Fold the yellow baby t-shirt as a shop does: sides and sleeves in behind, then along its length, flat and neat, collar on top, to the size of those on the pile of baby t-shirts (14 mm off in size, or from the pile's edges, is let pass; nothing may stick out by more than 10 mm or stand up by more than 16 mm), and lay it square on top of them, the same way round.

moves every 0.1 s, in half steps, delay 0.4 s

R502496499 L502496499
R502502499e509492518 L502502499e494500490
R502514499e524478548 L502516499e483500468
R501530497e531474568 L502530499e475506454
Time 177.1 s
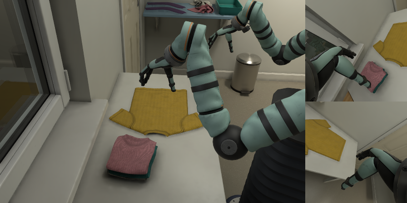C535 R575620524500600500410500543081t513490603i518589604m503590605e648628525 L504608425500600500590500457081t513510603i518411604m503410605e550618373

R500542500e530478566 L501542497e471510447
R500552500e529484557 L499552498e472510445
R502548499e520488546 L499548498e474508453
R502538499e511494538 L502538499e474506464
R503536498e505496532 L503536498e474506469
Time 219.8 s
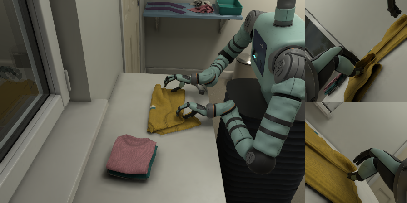C535 R521676530431572506428431506036t512515604i518563605m503564605e605661592 L531679477428569506569572494011t513471603i518448604m504447605e589664399

Lt500496500i500505500m500505500
Lt500496500i500506500m500506500
Lt500496500i500506500m500506500
Lt500496500i500506500m500506500
Lt500496500i500506499m500506499
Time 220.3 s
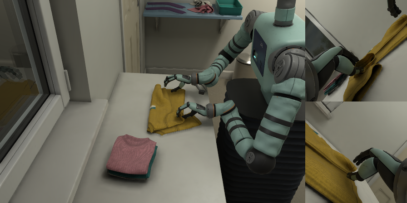C535 R521676530431572506428431506036t512515604i518563605m503564605e605661592 L531679477428569506569572494006t513470604i518451606m504452606e589664399

Lt500495500i500506498m500506499
Lt500494499i500506498
Li500504499m500502499
Lt501488496i499508497m501504498
Lt502482493i498512495m501506496
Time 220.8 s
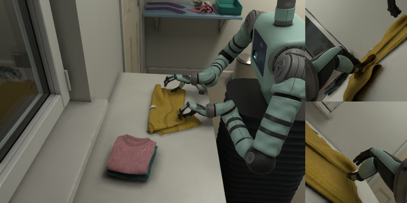C535 R521676530431572506428431506036t512515604i518563605m503564605e605661592 L531679477428569506569572494000t513468606i518457606m503460606e589664399

Lt502479492i498513494m501508496
hold
hold
hold
Li501512495
hold
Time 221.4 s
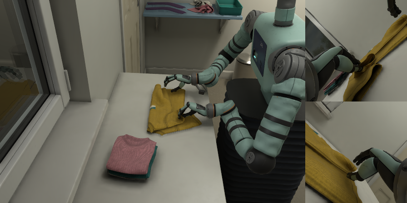C535 R521676530431572506428431506036t512515604i518563605m503564605e605661592 L531679477428569506569572494000t511467605i517459605m505460606e589664399

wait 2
L500492500
L498486500
L496480501500500498500
L494478499
L492476499500500498500e486494498
L490476500e484494501
L488476500e486494500
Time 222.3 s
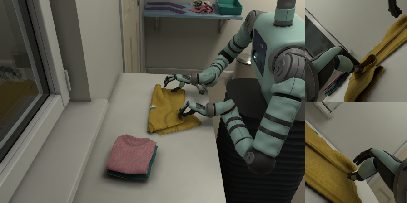C535 R521676530431572506428431506036t512515604i518563605m503564605e605661592 L530677477429570506570571494000t512469606i516460605m505462606e589663399

L486476500500500498500
L482478499
L482480499
L482482501
L482484501
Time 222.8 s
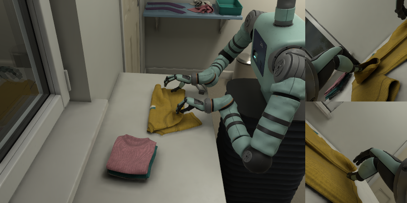C535 R521676530431572506428431506036t512515604i518563605m503564605e605661592 L527671477430571506571570494000t512469606i516460605m505462606e585662399

L484486501
L487490498
L494494499
L500496500500500498500
hold
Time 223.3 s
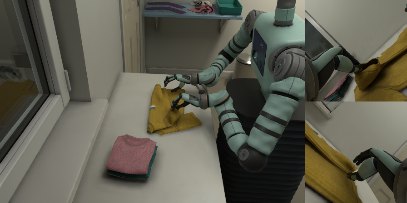C535 R521676530431572506428431506036t512515604i518563605m503564605e605661592 L522668478430571506571570494000t512469606i516460605m505462606e582661400

hold
hold
L502490500500500498500
L500480500499500496500
L496474501501500494500e487496504
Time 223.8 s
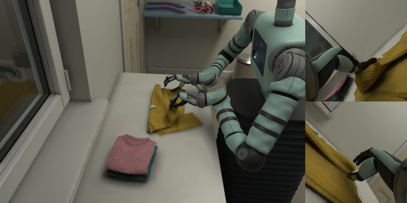C535 R521676530431572506428431506036t512515604i518563605m503564605e605661592 L520667478431572506572569494000t512469606i516460605m505462606e581661400

L494472499501500494500e485496505
L494470499499500492500e485498509
L492470501498500490500e486498513
L488470500500500490500
L484472501500500490500
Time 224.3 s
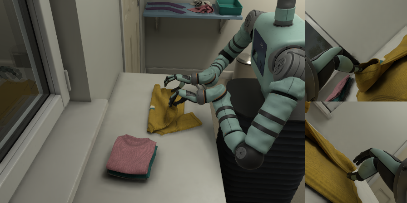C535 R521676530431572506428431506036t512515604i518563605m503564605e605661592 L519662478435575506575566494000t512469606i516460605m505462606e579660401

L480476501498500488500
L474478502498500486500
L470478501500500486500
L465480500500498488500
L462484503500498490500e468486516
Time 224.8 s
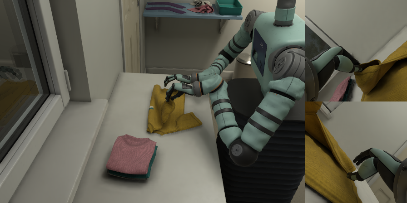C535 R521676530431572506428431506036t512515604i518563605m503564605e605661592 L515656478442582505581558493000t511469606i516460605m505462606e575660405

L462490503498500490500
L464496500498500490500
L465500500501500492500
L468504502501500494500
L470506501499500496500
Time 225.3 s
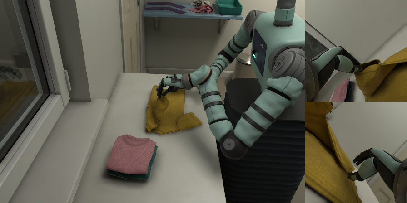C535 R521676530431572506428431506036t512515604i518563605m503564605e605661592 L506652479452588504588548493000t511469606i516460605m505462606e567657411

L472508501499500496500
L476510502
L482508501500500498500e487488496
L486506500500500498500
L492502499
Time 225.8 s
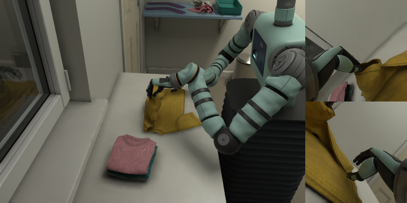C535 R521676530431572506428431506036t512515604i518563605m503564605e606661592 L496655479458591503591542493000t511469606i516460605m505462606e563654413

hold
hold
hold
L500492500500500498500
L498484500499500494500
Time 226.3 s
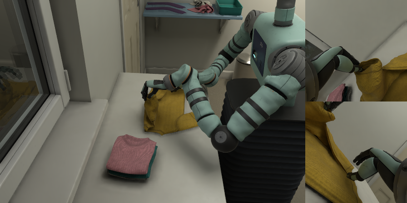C535 R521676530431572506428431506036t512515604i518563605m503564605e606661592 L493657479459591503591541493000t511469606i516460605m505462606e561652412

L494478499501500492500
L492476499500500490500
L490476502498500490500
L488478502498500488500
L484484501500500488500
L482488501500500488500
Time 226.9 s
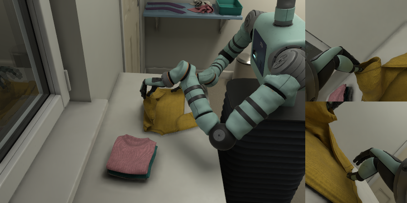C535 R521676530431572506428431506036t512515604i518563605m503564605e606661592 L491653479465594503593535493000t511469606i516460605m505462606e559651415

L480494501498500488500
L478498500498500490500
L476500500500500490500
L476502500501500492500
L478504500501500492500
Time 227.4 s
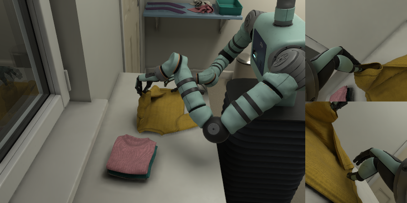C535 R521676530431572506428431506036t512515604i518563605m503564605e606661592 L487650480476597502597524492000t511469606i516460605m505462606e553647420

L478506500499500494500e484482503
L482506501499500496500
L486504500499500496500
L494502499
hold
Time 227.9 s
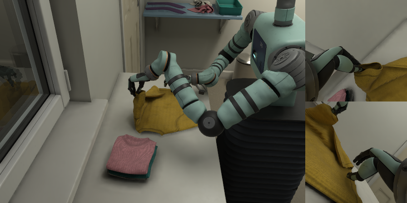C535 R521676530431572506428431506036t512515604i518563605m503564605e606661592 L479652480485599501598516492000t511469606i516460605m505462606e549643422

L502496500
L502496500
hold
hold
R498496488500508502500
R494492475500520502500
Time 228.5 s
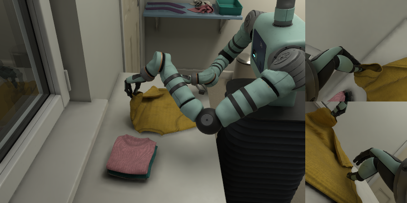C535 R521676530431572506428431506036t512515604i518563605m503564605e606661592 L478653480486599501599514492000t511469606i516460605m505462606e548642423

R491492469500528500500
R491492469500528500500
R491494471500526502500e487522423
R487496474500524502500
R488496478500522502500
R488496480502522502500
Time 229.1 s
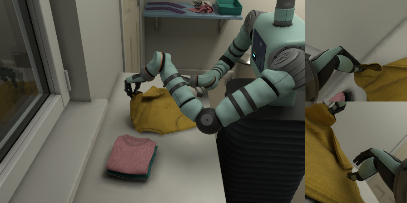C535 R519676526432572516430430517036t512515604i518563605m503564605e605669576 L478653480486599501599514492000t511469606i516460605m505462606e548642423

R485498482500522502500
R483500485500520502500
R480502487500520502500
R478504488500520500500
R478504490500516500500e474490458
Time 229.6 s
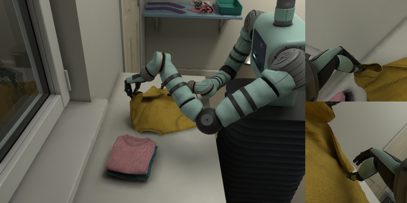C535 R515675519437570533438429532036t512515604i518563605m503564605e602672557 L478653480486599501599514492000t511469606i516460605m505462606e548642423

R481502493500512502500e471488475
R484500499500508502500e474490488
R484498503e476492500
R485496507e481492507
R486496511
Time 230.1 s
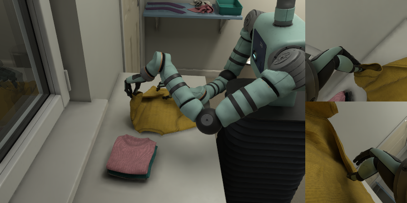C535 R509677517442570543444428541036t512515604i518563605m503564605e596670545 L478653480486599501599514492000t511469606i516460605m505462606e548642423

R486496511
R488498510
R488498512
R490496514
R494496513
